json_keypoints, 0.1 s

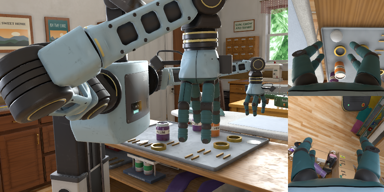R 367 -330 316, 0 0 -100, 0 100 0, 112, tips 19 -66 131, 19 66 131, -19 66 131, -19 -66 131. L 462 599 159, 0 0 -100, -43 -90 0, 64, tips 18 40 130, 19 -40 131, -19 -40 131, -19 40 131. Base. Camera 455 -846 445, -35 93 -14, 94 35 -4
{"right": {"points": [366.9, -329.6, 435.5, 367.1, -395.4, 315.5, 367.1, -263.7, 315.5], "thumb": [18.6, -65.9, 131.1], "index": [18.6, 65.8, 131.2], "middle": [-18.6, 65.7, 131.2], "ring": [-18.6, -65.7, 131.2]}, "left": {"points": [461.8, 598.8, 279.3, 443.7, 560.7, 159.3, 479.6, 636.6, 159.2], "thumb": [18.4, 40.4, 130.4], "index": [18.6, -39.8, 130.8], "middle": [-18.6, -39.9, 130.7], "ring": [-18.6, 40.0, 130.8]}, "base": [0.0, 0.0, 0.000]}

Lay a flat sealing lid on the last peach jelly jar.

{"right": {"points": [368.2, -329.9, 435.0, 368.2, -395.8, 314.9, 368.2, -264.1, 315.0], "thumb": [18.6, -65.8, 131.2], "index": [18.6, 65.7, 131.2]}, "left": {"points": [462.3, 598.2, 272.6, 444.2, 560.6, 152.6, 479.7, 635.6, 152.5], "thumb": [18.4, 38.0, 130.4], "index": [18.6, -37.4, 130.8], "middle": [-18.6, -37.6, 130.7], "ring": [-18.6, 37.6, 130.8]}, "base": [-0.1, 0.0, 0.000]}
